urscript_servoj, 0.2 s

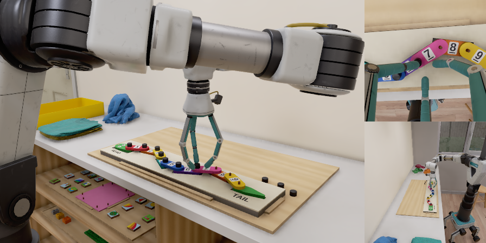R joints 73 62 -77 113 -101 88 13, 439 -228 63, 2 2 -100, -79 -61 -2, 30, tips 0 -20 198, 19 12 200, -19 11 200. Torso joints 339. Base. Camera -327 -532 409, 88 40 -26, 41 -91 -2
servoj([1.2743, 1.0761, -1.3466, 1.9760, -1.7575, 1.5394, 0.2227])
rq_move(211)
set_thumb([0.000, -0.020, 0.198])
set_index([0.019, 0.012, 0.200])
set_middle([-0.019, 0.011, 0.200])
set_torso([0.339])
set_base([0.000, 0.000, 0.0000])

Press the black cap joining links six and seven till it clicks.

servoj([1.2705, 1.0655, -1.3565, 1.9587, -1.7564, 1.5524, 0.2161])
rq_move(206)
set_thumb([0.000, -0.025, 0.201])
set_index([0.019, 0.011, 0.200])
